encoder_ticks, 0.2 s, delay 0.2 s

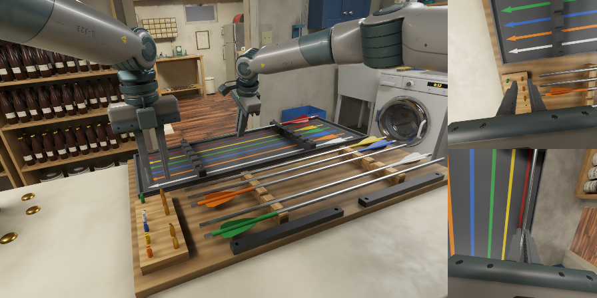R joints 94 29 -109 51 -90 60 -53, 886 -354 52, 38 -8 -92, 90 -19 39, 8. L joints 109 6 -121 71 -61 71 43, 696 5 100, 0 0 -100, -21 -98 0, 24. Torso joints 712. Base. Camera 202 128 373, 78 -47 -42, -54 -84 -7
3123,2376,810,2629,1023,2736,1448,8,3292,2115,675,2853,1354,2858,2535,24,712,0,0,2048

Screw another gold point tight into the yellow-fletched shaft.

3124,2376,806,2634,1016,2733,1454,18,3293,2115,675,2853,1354,2858,2535,24,712,0,0,2048
